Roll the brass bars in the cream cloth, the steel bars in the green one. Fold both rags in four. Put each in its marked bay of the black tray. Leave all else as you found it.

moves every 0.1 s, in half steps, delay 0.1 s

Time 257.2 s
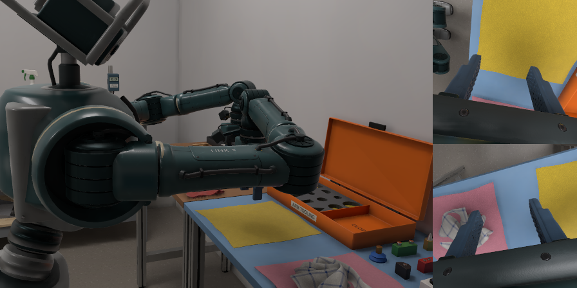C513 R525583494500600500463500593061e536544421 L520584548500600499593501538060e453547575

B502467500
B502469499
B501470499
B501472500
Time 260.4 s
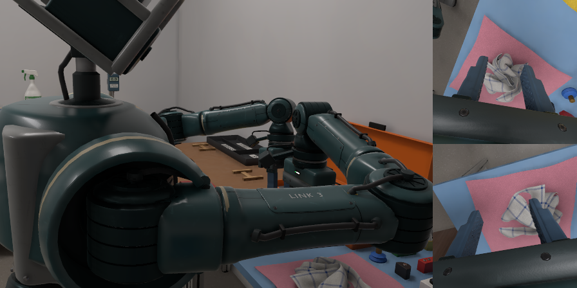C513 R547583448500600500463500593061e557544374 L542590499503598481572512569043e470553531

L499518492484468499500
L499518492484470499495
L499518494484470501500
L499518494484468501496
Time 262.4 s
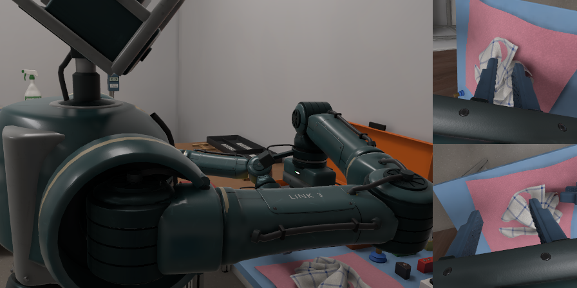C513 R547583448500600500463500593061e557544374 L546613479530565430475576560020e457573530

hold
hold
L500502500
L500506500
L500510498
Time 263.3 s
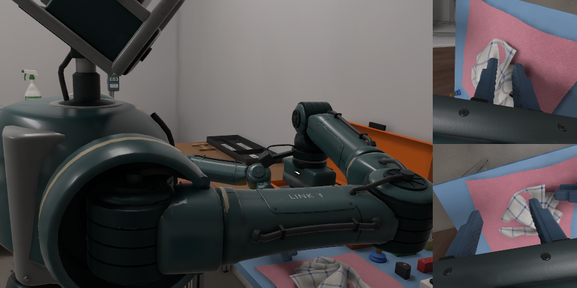C513 R547583448500600500463500593061e557544374 L547616478530564430475577559020e457574529

L500512498
L500512498
L501510496
L501510496
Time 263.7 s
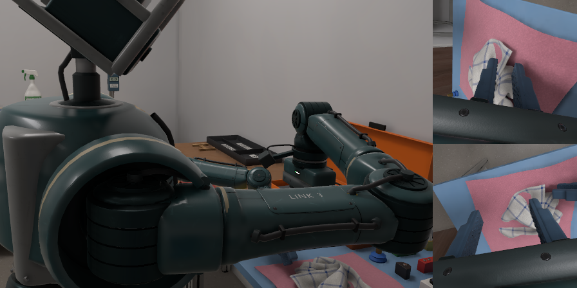C513 R547583448500600500463500593061e557544374 L547618478530564430475577559020e457575529

L500512498
L501510496
L503510494
L503508494
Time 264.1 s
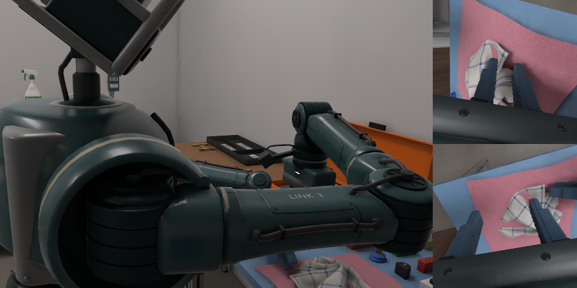C513 R547583448500600500463500593061e557544374 L547620477530564430475577559020e458576528

L503508492
L503508492
L504506490
L504504490
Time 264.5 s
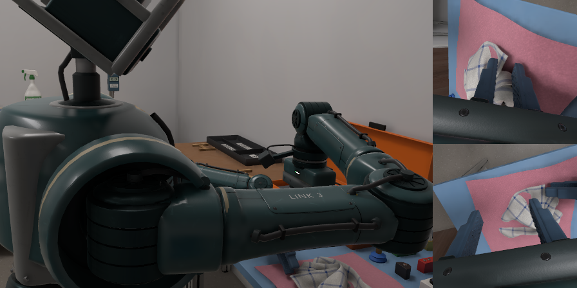C513 R547583448500600500463500593061e557544374 L548622476530564430475577559020e459577527

L504502490
L504500490
L504498490e508494499
L506500491
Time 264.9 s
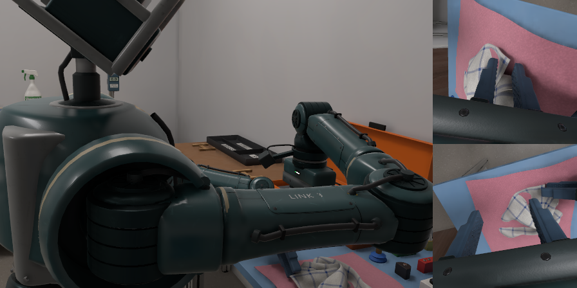C513 R547583448500600500463500593061e557544374 L548623473530564430475577559020e460577527

L506500491
L504500490
L504500490
hold
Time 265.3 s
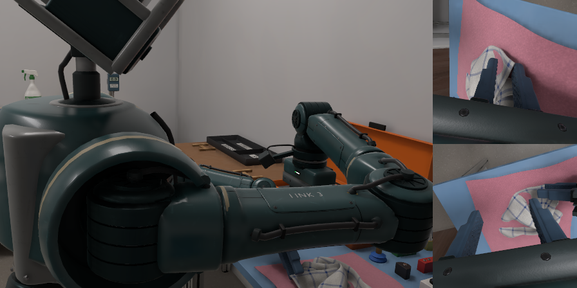C513 R547583448500600500463500593061e557544374 L550622471530564430475577559020e461577526

L500500498
hold
hold
L500500500500500500496
hold
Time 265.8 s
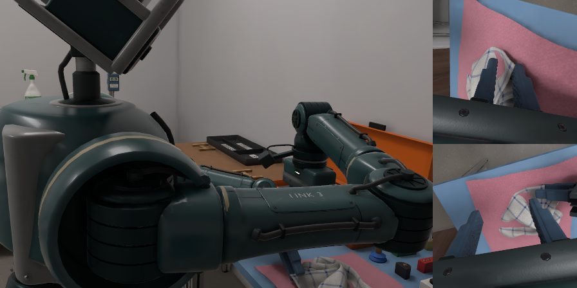C513 R547583448500600500463500593061e557544374 L550623470530564430475577559020e462577526

hold
hold
L500500500500500500496
hold
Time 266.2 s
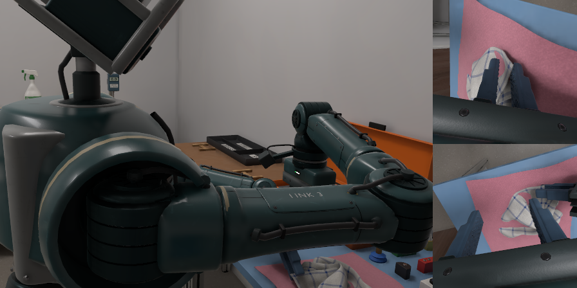C513 R547583448500600500463500593061e557544374 L550623470530564430475577559012e462577526

L500500500500500500497
hold
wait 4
L500500500500500500503
L500500500500500500503
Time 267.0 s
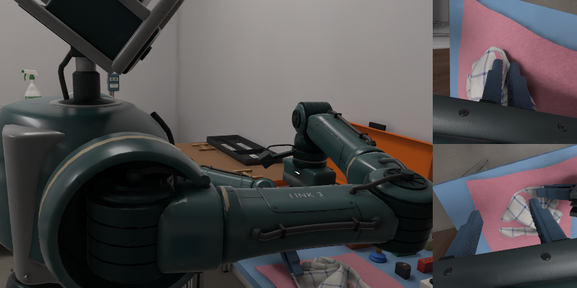C513 R547583448500600500463500593061e557544374 L550623470530564430475577559009e462577526

L500500500500500500496
hold
hold
hold
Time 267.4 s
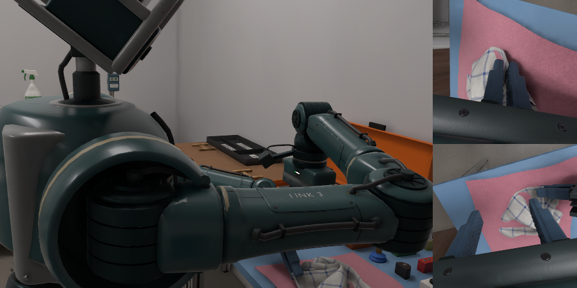C513 R547583448500600500463500593061e557544374 L550623470530564430475577559005e462577526

L500500500500500500495
hold
hold
hold
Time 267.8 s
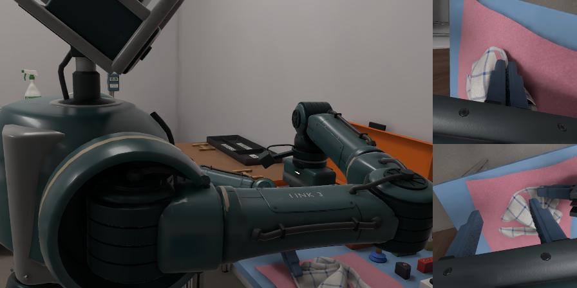C513 R547583448500600500463500593061e557544374 L550623470530564430475577559002e462577526

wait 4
R506500489504490501496 L502486502504502499500
R511500480510480502493 L503472505507504497500
R512500474512478504500 L503468505507506497500
R512498476510478504497 L503468507506506499500
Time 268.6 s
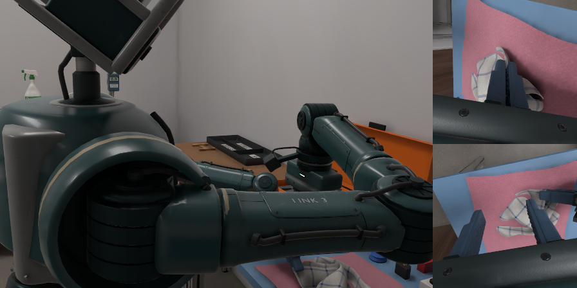C513 R549584444498600505453494588054e559545368 L550618471529566431478575563002e462575527

R513498480510478502500 L503466507506504499500
R514500478512478502500 L505464507509506497500
R515500480512478502500 L503464507511510496500
R515500482512476500497 L505462507513514494500
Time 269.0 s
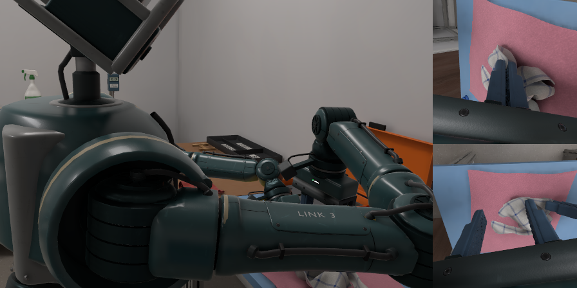C513 R552583439495599514439486578051e560548359 L551610473527570434482571568002e464571528

R515500484514474498500 L505460507515518492500
R515500484517474497500 L505460507518522491500
R516500486517476497500 L505458509520524489500
R516500488516476499497 L504456511520522491500
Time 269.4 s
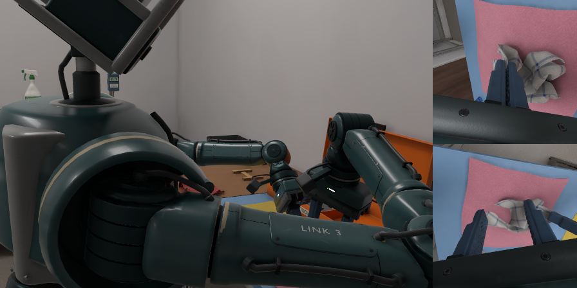C513 R555583436493597523426480564048e560550352 L552602474523576439496563577002e468567528

R516498488516474499500 L505456509520522491500
R516500488517474497500 L505456509520522491500
R516500488517474497500 L505456509520522491500e520464499
R516500488517474497497 L505456509518524491500
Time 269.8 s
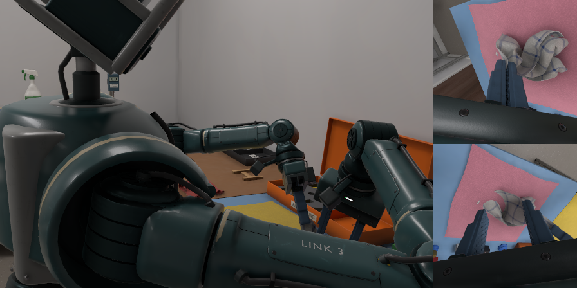C513 R559583433489593535413474542045e558554342 L553591477519584449517549586002e474559528

R516500488517476497500 L507456509518524491500
R516502488517474497500 L507456509520522491500
R518500491517474497500 L503454507520522491500
R518500491517476497500 L503452509518522491500
